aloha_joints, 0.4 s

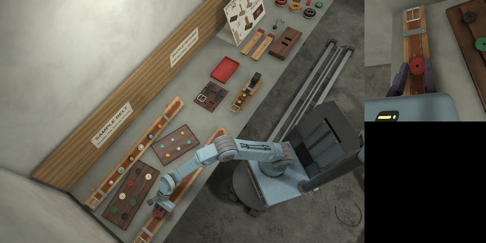R joints 11 49 14 80 61 29 71, 785 68 60, 62 50 -61, 63 -78 0, 34. Torso joints 448. Base. Camera 639 283 1419, -9 -44 -89, -96 29 -5
[0.184, 0.860, 0.241, 1.400, 1.059, 0.511, 1.244, 0.47, 0.448, 0.000, 0.000, 0.000]

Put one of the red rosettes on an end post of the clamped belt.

[0.187, 0.872, 0.268, 1.417, 1.091, 0.480, 1.209, 0.42, 0.448, 0.000, 0.000, 0.000]
